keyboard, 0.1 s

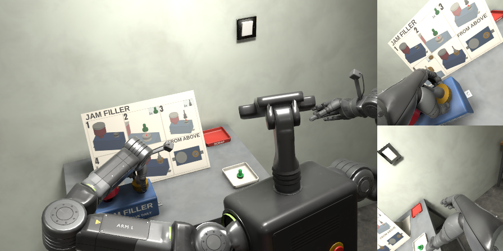R 373 713 1176, -86 47 19, 34 27 90, 96, tips 15 -12 123, 21 106 124, 4 106 125, -13 107 122, -28 104 102. L -219 843 1023, 1 100 0, 39 0 -92, 45, tips 16 -17 124, 24 -77 126, 6 -78 126, -9 -41 57, -21 -41 52. Base. Camera 955, -4 53 85, 100 7 0

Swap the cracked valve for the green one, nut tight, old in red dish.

L> q12 x15 thumb -1 -1 -1
